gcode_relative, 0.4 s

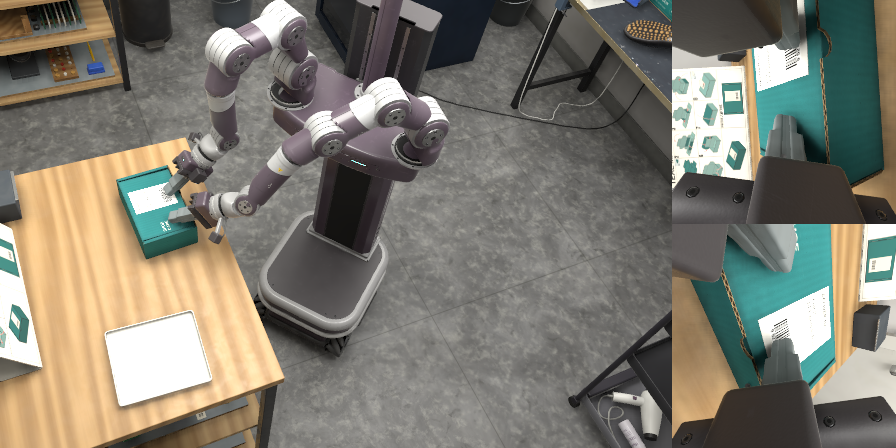R 400 -363 887, 57 -43 -70, 56 -41 72, 0. L 470 -301 886, 35 -80 -48, -19 45 -87, 0. Base. Camera 1323 379 2400, -57 -16 -81, -44 89 13

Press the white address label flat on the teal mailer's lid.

T1 G91 G1 X0.9 Y-0.6 Z16.1 A0.0 B0.0 C0.0 S0.3
T2 G91 G1 X0.1 Y-0.1 Z-0.1 A0.0 B0.0 C0.0 S3.3
